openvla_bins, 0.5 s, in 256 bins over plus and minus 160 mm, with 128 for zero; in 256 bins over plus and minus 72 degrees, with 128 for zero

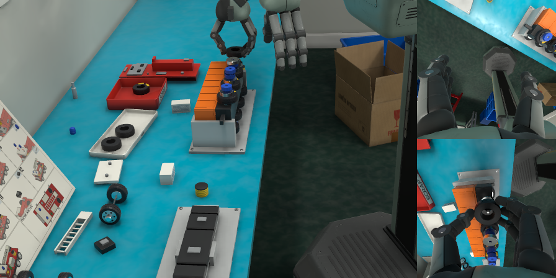R 72 -247 1763, 7 87 48, 99 1 -16, 46, tips 0 -31 145, 23 25 146, 0 33 147, -23 26 146. L 146 -187 1325, 7 87 49, -24 -46 86, 126, tips 0 76 145, 23 -74 147, 0 -74 147, -23 -74 147. Base. Camera 808, -7 -87 -49

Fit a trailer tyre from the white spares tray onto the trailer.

129 145 137 128 128 128 64 128 128 128 128 128 128 128 128 128 128 128 128 128 128 128 128 128 128 255 128 128 128 128 128 128 128 128 128 128 128 128 128 128 128
